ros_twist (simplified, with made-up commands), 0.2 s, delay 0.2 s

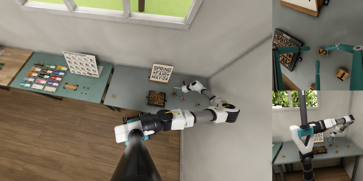R 299 -579 49, 19 33 -93, -48 -79 -38, 57, tips 0 -35 180, 30 17 180, -30 17 180. Base. Camera 29 -28 1121, 36 -8 -93, -24 -97 -1

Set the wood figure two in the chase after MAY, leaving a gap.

twist: {linear: {x: 0.012, y: -0.018, z: -0.002}, angular: {x: -0.27, y: 0.46, z: -1.32}}
gripper: {position: 0.056}
thumb: {thumb_x: 0.000, thumb_y: 0.000, thumb_z: 0.000}
index: {index_x: 0.000, index_y: 0.000, index_z: 0.000}
middle: {middle_x: 0.000, middle_y: 0.000, middle_z: 0.000}
cmd_vel: {linear: {x: 0.000, y: 0.000}, angular: {z: 0.00}}
